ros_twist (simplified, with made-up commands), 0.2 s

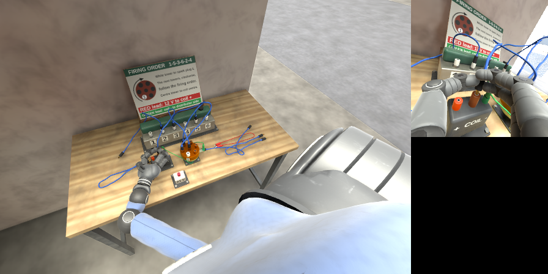R 711 -203 131, 70 -71 -2, -67 -68 30, 0, tips 0 -11 160, 15 2 155, -15 16 163. Base. Head -38 50. Camera 111 -50 900, 51 -40 -76, -62 -78 0

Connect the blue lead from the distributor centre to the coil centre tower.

twist: {linear: {x: 0.002, y: 0.000, z: 0.011}, angular: {x: -0.07, y: -0.14, z: 0.01}}
gripper: {position: 0.000}
thumb: {thumb_x: 0.000, thumb_y: 0.000, thumb_z: 0.000}
index: {index_x: 0.000, index_y: 0.000, index_z: 0.000}
middle: {middle_x: 0.000, middle_y: 0.000, middle_z: 0.000}
cmd_vel: {linear: {x: 0.000, y: 0.000}, angular: {z: 0.00}}
head: {pan: 0.00, tilt: 0.00}
